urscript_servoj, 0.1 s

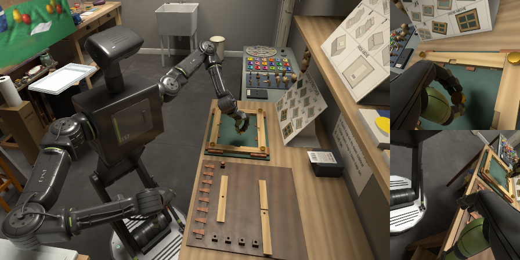R joints 82 45 -90 109 118 -72 -71, 346 -98 154, 0 1 -100, -62 78 0, 96, tips 15 -12 123, 21 106 124, 4 106 125, -13 107 122, -28 104 102. L joints 45 110 -80 133 41 -74 125, 234 529 103, 0 0 -100, -16 -99 0, 19, tips 15 -30 124, 24 -62 125, 6 -64 125, -10 -43 56, -22 -41 51. Torso joints 443. Base. Camera 825 -369 926, -57 54 -61, 70 71 -3
servoj([1.4315, 0.7779, -1.5655, 1.8989, 2.0553, -1.2551, -1.2398]) # right
rq_move(0) # right
set_thumb([0.015, -0.012, 0.123]) # right
set_index([0.021, 0.106, 0.124]) # right
set_middle([0.004, 0.106, 0.125]) # right
set_ring([-0.013, 0.107, 0.122]) # right
set_little([-0.028, 0.104, 0.102]) # right
servoj([0.7904, 1.9123, -1.4049, 2.3135, 0.7105, -1.2865, 2.1839]) # left
rq_move(205) # left
set_thumb([0.015, -0.030, 0.124]) # left
set_index([0.024, -0.062, 0.125]) # left
set_middle([0.006, -0.064, 0.125]) # left
set_ring([-0.010, -0.043, 0.056]) # left
set_little([-0.022, -0.041, 0.051]) # left
set_torso([0.443])
set_base([0.000, 0.000, 0.0000])

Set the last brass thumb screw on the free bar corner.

servoj([0.7692, 2.0394, -1.4907, 2.2958, 0.7344, -1.2056, 2.2684]) # left
rq_move(245) # left
set_thumb([0.016, -0.048, 0.118]) # left
set_index([0.022, -0.053, 0.122]) # left
set_middle([0.006, -0.056, 0.122]) # left
set_ring([-0.010, -0.043, 0.055]) # left
set_little([-0.021, -0.041, 0.052]) # left
set_base([0.000, 0.000, -0.0004])
